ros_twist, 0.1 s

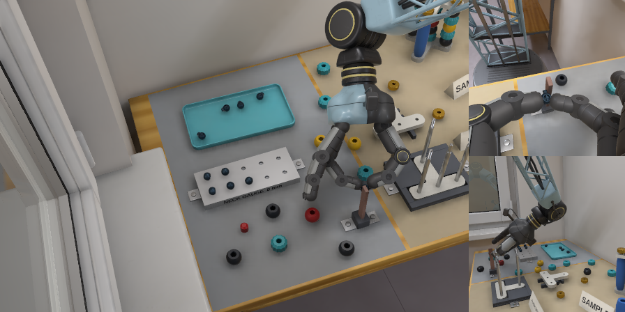R 501 190 866, -79 16 -59, 20 98 0, 7, tips 0 -17 158, 30 94 176, 0 14 161, -30 94 176. Base. Camera -47 462 1715, 62 -6 -78, -19 -98 -8

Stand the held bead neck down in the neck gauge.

twist: {linear: {x: -0.001, y: -0.001, z: -0.059}, angular: {x: 0.00, y: 0.00, z: 0.00}}
gripper: {position: 0.000}
thumb: {thumb_x: 0.000, thumb_y: 0.000, thumb_z: 0.000}
index: {index_x: 0.000, index_y: 0.000, index_z: 0.000}
middle: {middle_x: 0.000, middle_y: 0.000, middle_z: 0.000}
ring: {ring_x: 0.000, ring_y: 0.000, ring_z: 0.000}
cmd_vel: {linear: {x: 0.000, y: 0.000}, angular: {z: 0.00}}
